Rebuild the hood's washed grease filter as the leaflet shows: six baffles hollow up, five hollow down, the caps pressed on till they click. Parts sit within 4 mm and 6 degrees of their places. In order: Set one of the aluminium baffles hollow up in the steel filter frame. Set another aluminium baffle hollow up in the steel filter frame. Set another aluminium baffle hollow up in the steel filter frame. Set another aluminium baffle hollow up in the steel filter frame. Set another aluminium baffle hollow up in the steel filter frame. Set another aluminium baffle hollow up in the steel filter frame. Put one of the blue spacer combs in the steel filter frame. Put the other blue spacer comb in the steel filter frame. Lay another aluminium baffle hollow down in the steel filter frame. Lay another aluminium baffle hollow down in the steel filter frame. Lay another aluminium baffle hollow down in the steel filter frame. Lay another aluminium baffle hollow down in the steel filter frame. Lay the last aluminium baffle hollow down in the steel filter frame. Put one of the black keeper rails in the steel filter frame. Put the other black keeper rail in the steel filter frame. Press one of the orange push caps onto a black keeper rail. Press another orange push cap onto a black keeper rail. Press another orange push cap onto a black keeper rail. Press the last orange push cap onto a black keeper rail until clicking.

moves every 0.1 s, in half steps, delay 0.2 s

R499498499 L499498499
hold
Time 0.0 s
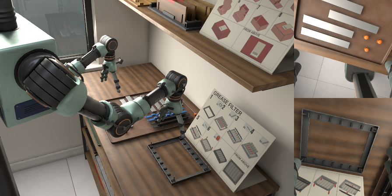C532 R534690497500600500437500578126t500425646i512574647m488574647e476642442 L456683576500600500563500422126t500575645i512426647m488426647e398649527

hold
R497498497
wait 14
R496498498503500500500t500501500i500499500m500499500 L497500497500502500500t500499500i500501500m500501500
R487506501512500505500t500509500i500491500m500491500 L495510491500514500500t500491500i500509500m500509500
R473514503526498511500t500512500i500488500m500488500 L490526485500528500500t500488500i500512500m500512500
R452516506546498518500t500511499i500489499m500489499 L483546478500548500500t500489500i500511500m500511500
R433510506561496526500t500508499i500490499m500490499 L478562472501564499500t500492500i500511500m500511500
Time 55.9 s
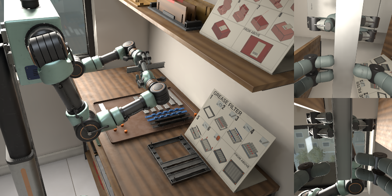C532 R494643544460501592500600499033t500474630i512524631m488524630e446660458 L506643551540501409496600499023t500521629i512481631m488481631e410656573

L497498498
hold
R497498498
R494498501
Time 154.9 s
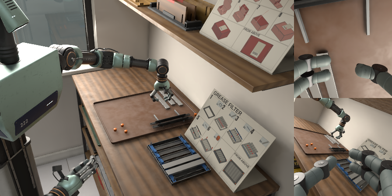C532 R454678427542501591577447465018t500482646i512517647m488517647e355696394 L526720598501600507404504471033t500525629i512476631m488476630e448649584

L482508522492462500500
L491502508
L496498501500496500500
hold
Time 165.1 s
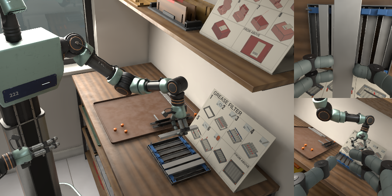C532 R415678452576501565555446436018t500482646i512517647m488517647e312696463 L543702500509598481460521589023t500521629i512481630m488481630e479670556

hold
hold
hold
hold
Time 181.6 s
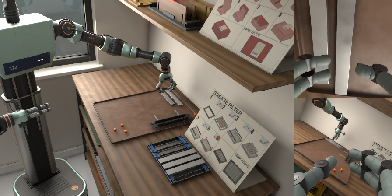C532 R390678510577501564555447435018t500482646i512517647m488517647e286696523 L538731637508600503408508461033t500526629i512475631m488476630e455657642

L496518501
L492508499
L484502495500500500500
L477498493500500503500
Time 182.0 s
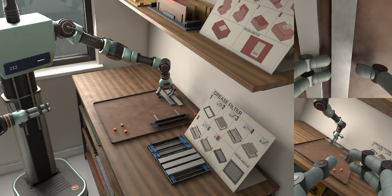C532 R390678510577501564555447435018t500482646i512517647m488517647e286696523 L538739637508600504408509461033t500526629i512475631m488476630e456659636

L476498491498500504500
L484502495496500508500
L492504499494500512500
L495504496495500509500
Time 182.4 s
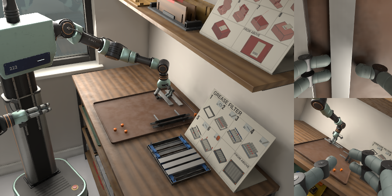C532 R390678510577501564555447435018t500482646i512517647m488517647e286696523 L534740635507600503408507461033t500526629i512475631m488476630e454661640

hold
hold
hold
Lt500496500i500505500m500505500
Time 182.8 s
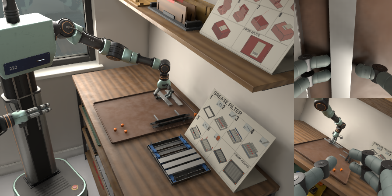C532 R390678510577501564555447435018t500482646i512517647m488517647e286696523 L534741635501600500408501461032t500525629i512475630m488476630e456659635

hold
L497500500t500496500
Lt500500501i500505500m500505500
Lt500500499i500501500m500501500
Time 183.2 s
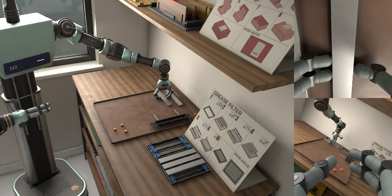C532 R390678510577501564555447435018t500482646i512517647m488517647e286696523 L533741635501600500408501461027t500523629i512478630m488479630e456660635

Lt500497499i500502499m500503499
Lt500494497i500504498m500504498
hold
Lt500493497i500506498m500506498
hold
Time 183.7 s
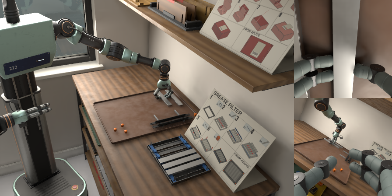C532 R390678510577501564555447435018t500482646i512517647m488517647e286696523 L534741635501600500408501461024t500522628i512480630m488481630e457659635

Lt500494498
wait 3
L496498501
L496494501
L496482501
L498456501500500500500
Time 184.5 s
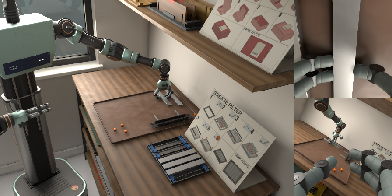C532 R390678510577501564555447435018t500482646i512517647m488517647e286696523 L533741635501600500408501461023t500522629i512481630m488481630e457660635

L502430496500504500500
R496498501 L504412482499510498500
L512410456498524494500
L525426421499544488500
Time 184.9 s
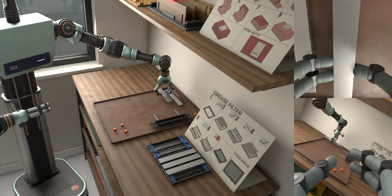C532 R390678510577501564555447435018t500482646i512517647m488517647e286696523 L534731634501600500407501463023t500522629i512481630m488481630e456658640

L534440390496556485500
L534450373493556485500
L529454367493554485500
L522454365493552488500
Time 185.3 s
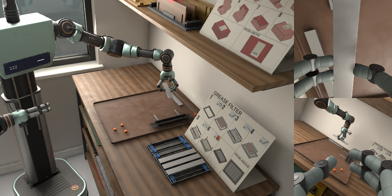C532 R390678510577501564555447435018t500482646i512517647m488517647e286696523 L540716616509600497401509494023t500522629i512481630m488481630e457656639

L514454363493550488500
L507456361494548489500
L498456360496548491500
L490454356496550491500
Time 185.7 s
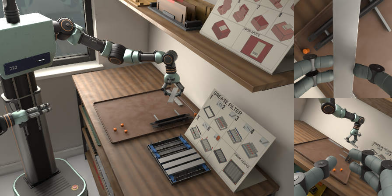C532 R390678510577501564555447435018t500482646i512517647m488517647e286696523 L545706583515598486408519534023t500522629i512481630m488481630e462658618

L480454356497552492500
L472456358501552494500
L463454357504556495500
L452456363508558494500
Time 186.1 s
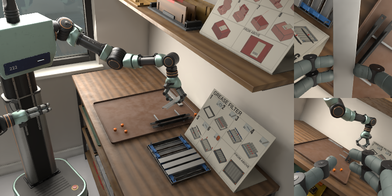C532 R390678510577501564555447435018t500482646i512517647m488517647e286696523 L543699557514597479425524561023t500522629i512481630m488481630e463656603

L451460381508554494500
L458466409506544495500
L471476446505528496500
L484488479503512498500
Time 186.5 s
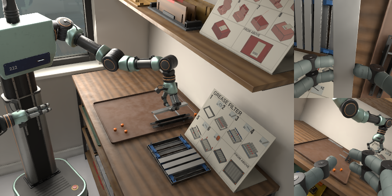C532 R390678510577501564555447435018t500482646i512517647m488517647e286696523 L534690529509598480456522587023t500522629i512481630m488481630e461649582

L495496496
hold
hold
hold
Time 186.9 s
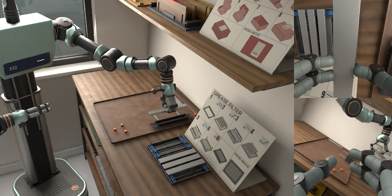C532 R390678510577501564555447435018t500482646i512517647m488517647e286696523 L532689524509598481464521591023t500522629i512481630m488481630e460646576

L497496502500500500500
L495496504
L496498505
hold
hold
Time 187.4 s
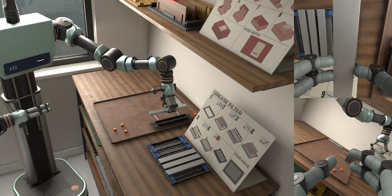C532 R390678510577501564555447435018t500482646i512517647m488517647e286696523 L532689524509598481464521591023t500522629i512481630m488481630e460646576

hold
B502498500
B510492501
B519484501
B524480501
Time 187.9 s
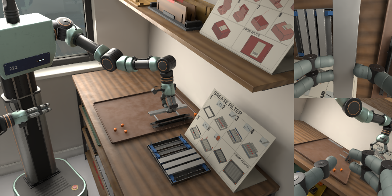C532 R390678510577501564555447435018t500482646i512517647m488517647e286696523 L532689524509598481464521591023t500522629i512481630m488481630e460646576

B519484500
B512492500
B513497501
B522498501
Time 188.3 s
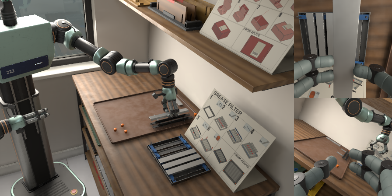C532 R391679497577501564555447435018t500482646i512517647m488517647e287696511 L533689511509598482464520591023t500522629i512481630m488481630e460646565

L503498513498500501500 B529497501
B524498501
hold
hold
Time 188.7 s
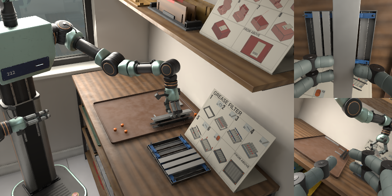C532 R395677495577502564555446436018t500482646i512517647m488517647e292696506 L537688510509598480464522591023t500522629i512481630m488481630e465646559

hold
hold
hold
hold
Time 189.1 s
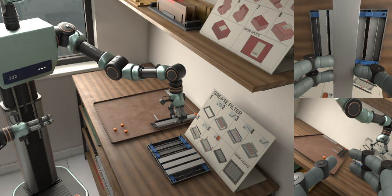C532 R396678491576501564555446436018t500482646i512517647m488517647e293696504 L539688506509598481464521591023t500522629i512481630m488481630e467647558

hold
hold
hold
hold
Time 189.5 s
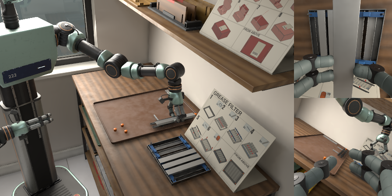C532 R398678490577501564555447436018t500482646i512517647m488517647e294696503 L540689505508598481463520591023t500522629i512481630m488481630e467645557

L495496504
R499504498 L497504500
R500514497e506516498 L499514498e500510497
R500528500e503532498 L497528500e500526497
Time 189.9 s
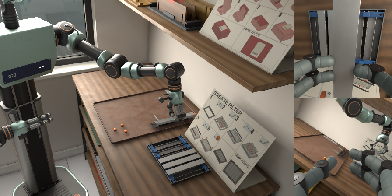C532 R397678491577501564555446436018t500482646i512517647m488517647e293696503 L539688506509598481463521591023t500522629i512481630m488481630e467646557

R498540501e504544499 L497538502e500538497
R497548502e503544500 L497546502e499542498
R497552502e502544503 L497552502e499544498
R498548501e503544500 L497546502e500540497
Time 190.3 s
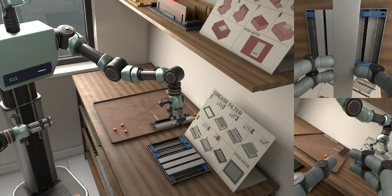C532 R397684490577501564555447436018t500482646i512517647m488517647e294702503 L539694505508598481464521591023t500522629i512481630m488481630e467651557

R497540500e503542498 L497538500e500536497
R497540500e503542498 L497536500e500536497
R498540501e503542498 L496538501e500538497
R498538501e504542499 L497538502e502538499
